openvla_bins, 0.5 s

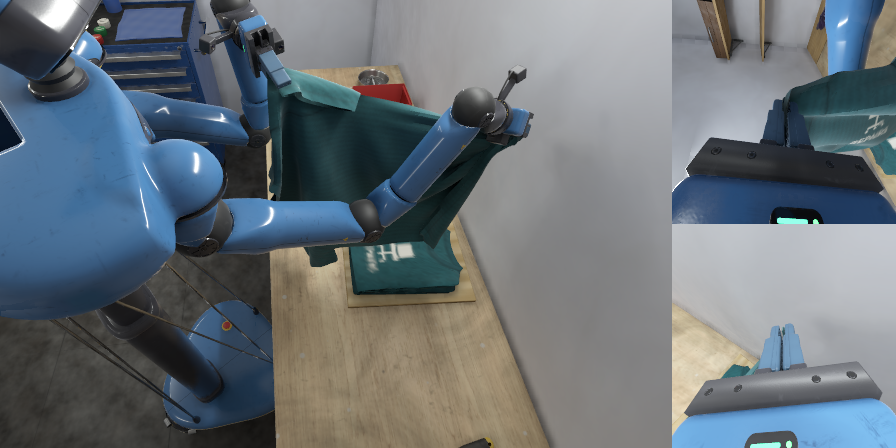R 415 -212 843, 73 0 68, 65 32 -69, 6. L -99 -257 691, 50 82 -28, -5 35 93, 8. Base. Camera 1991, 3 -58 -81

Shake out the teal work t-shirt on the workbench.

125 107 173 127 122 120 16 127 123 162 132 124 122 18 128 128 128
